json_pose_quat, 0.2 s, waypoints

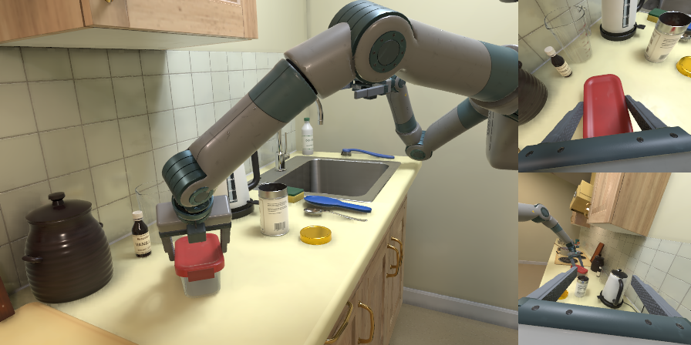R 546 -24 1260, 45 89 -7, 89 -44 11, 128. L 652 623 984, 42 -47 -78, -74 -67 0, 97. Camera 164 1175 1339, 49 -83 -26, -87 -49 -6
{"right": {"position": [0.546, -0.024, 1.260], "rotation": [0.323, -0.601, -0.419, -0.600], "gripper": 0.128}, "left": {"position": [0.652, 0.623, 0.984], "rotation": [0.137, 0.861, -0.383, 0.305], "gripper": 0.097}}

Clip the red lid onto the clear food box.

{"right": {"position": [0.546, -0.023, 1.260], "rotation": [0.323, -0.600, -0.419, -0.600]}, "left": {"position": [0.652, 0.624, 0.970], "rotation": [0.134, 0.861, -0.384, 0.307], "gripper": 0.081}}
